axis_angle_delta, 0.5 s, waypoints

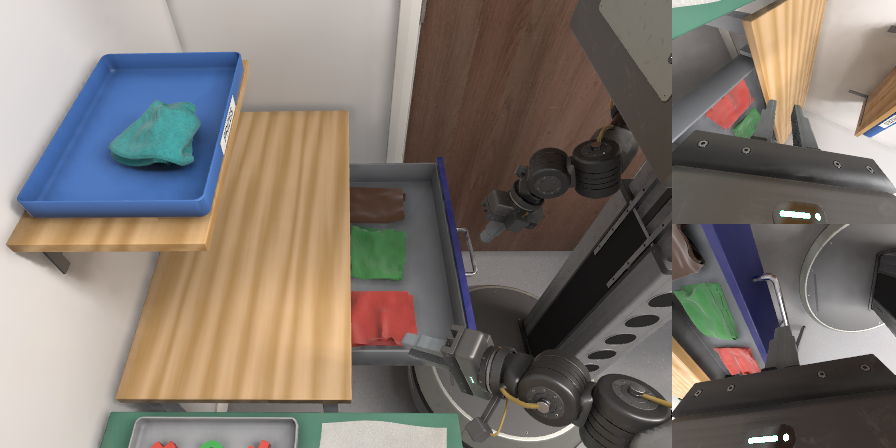R 173 -73 756, 32 0 -95, -95 0 -32, 0. L 375 236 877, 77 -44 -47, 40 -24 88, 22. Base. Camera 477 516 1557, 3 -61 -79, -100 -2 -2

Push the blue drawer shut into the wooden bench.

right position: -0.6 0.0 -6.3; rotation: 0.01 1.00 0.04 0.6
left position: 0.0 -0.1 0.0
base: 0.0 0.0 0.0
